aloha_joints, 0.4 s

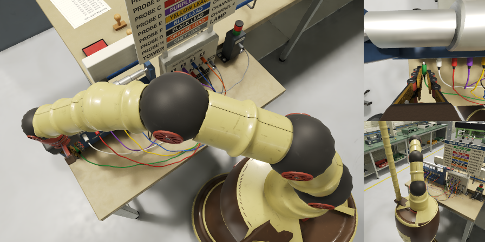R joints -43 36 27 66 -3 48 44, 562 481 126, 6 0 -100, 1 -100 0, 12. Torso joints 258. Camera 146 345 986, 32 -25 -92, -58 -81 2
[-0.751, 0.628, 0.464, 1.160, -0.055, 0.836, 0.774, 0.09, 0.258]

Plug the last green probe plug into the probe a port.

[-0.745, 0.641, 0.458, 1.147, -0.055, 0.843, 0.767, 0.00, 0.258]
